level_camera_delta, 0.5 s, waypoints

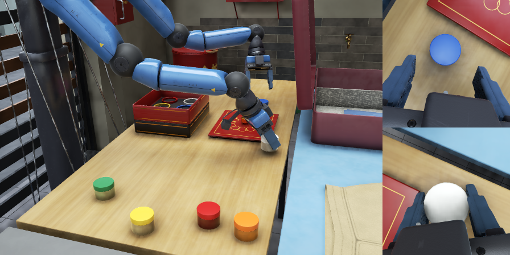R 226 489 1026, 50 85 15, 27 1 -96, 52. L 259 437 1424, 2 85 -52, -100 0 -4, 78. Base. Camera 526, -1 39 92, 100 4 0

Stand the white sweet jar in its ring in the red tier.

R448421570500482500490 L500500500 B500500500
